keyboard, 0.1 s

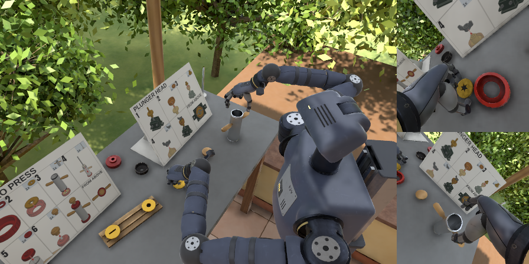R 203 843 1021, 0 100 0, -94 0 34, 75, tips 15 2 124, 24 92 126, 6 92 125, -10 41 66, -21 39 60. L -46 1030 741, -2 100 1, 83 2 -56, 40, tips 14 -9 116, 15 -84 117, 6 -44 74, -10 -40 66, -21 -39 59. Base. Camera 1858, 2 70 71, 100 -3 0

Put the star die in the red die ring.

R> x1 L> f1 x7 thumb 0 -2 -2 index 0 1 -1
